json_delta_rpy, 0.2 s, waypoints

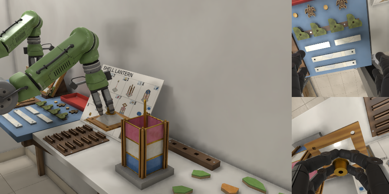R 501 -141 196, 24 -4 -97, 16 99 0, 0, tips 19 -8 142, 18 4 140, -18 17 146, -18 -17 146. L 359 402 224, 0 0 -100, 0 -100 0, 126, tips 18 74 147, 18 -74 147, -18 -74 147, -18 74 147. Base. Camera 158 -1080 561, 45 84 -30, 88 -47 1

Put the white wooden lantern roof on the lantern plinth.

{"right": {"position": {"x": 21.0, "y": -9.4, "z": 51.3}, "rotation": {"roll": 0.0, "pitch": 0.0, "yaw": -0.4}, "grip": 0.11, "thumb": {"thumb_x": 0.0, "thumb_y": -9.6, "thumb_z": 3.0}, "index": {"index_x": 0.0, "index_y": 13.0, "index_z": 4.5}, "middle": {"middle_x": 0.0, "middle_y": -5.0, "middle_z": -1.5}, "ring": {"ring_x": 0.0, "ring_y": 5.0, "ring_z": -1.5}}, "left": {"position": {"x": -0.4, "y": 0.0, "z": 0.1}}, "base": {"forward": 0.2, "left": -0.1, "turn_left": 0.0}}
